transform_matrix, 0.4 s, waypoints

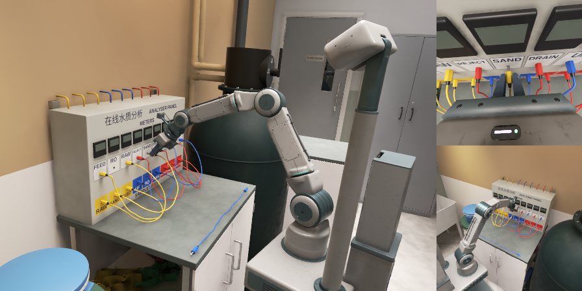R 731 111 194, 62 16 -77, 27 -96 1, 14. Base. Camera -225 942 605, 57 -77 -28, -79 -61 7
matrix: 0.736 0.267 0.623 0.731 0.212 -0.964 0.162 0.111 0.643 0.013 -0.766 0.194; gripper: 0.014
base: 0.000 0.000 0.000

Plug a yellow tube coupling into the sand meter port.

matrix: 0.721 0.267 0.639 0.759 0.211 -0.964 0.164 0.119 0.660 0.016 -0.751 0.195; gripper: 0.000
base: 0.000 0.000 -0.001
